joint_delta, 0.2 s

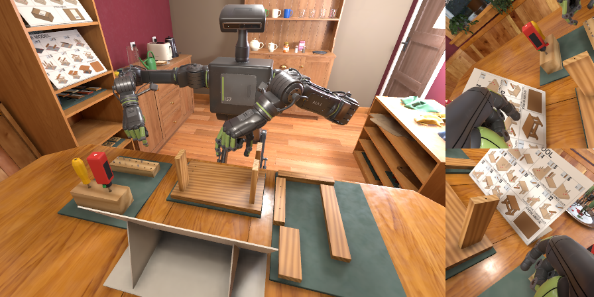R joints 81 83 -72 115 98 -58 6, 432 -297 958, -4 16 -99, 88 48 4, 24, tips 17 24 107, 15 82 118, 7 43 74, -10 40 66, -22 39 59. L joints 89 34 -66 84 97 -70 -17, 555 69 1044, 9 -11 -99, -41 90 -13, 46, tips 15 -5 125, 15 -88 125, 6 -43 74, -10 -41 66, -21 -39 59. Torso joints 349. Base. Camera 1055 164 1397, -81 -20 -56, -24 97 0

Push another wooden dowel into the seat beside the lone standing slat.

R489531485543399518611490t500506500i501491490m500500501r500500501l500500501 L503517495445509505345499i500500500m500500500r500500500l500500499 T502 B500500500
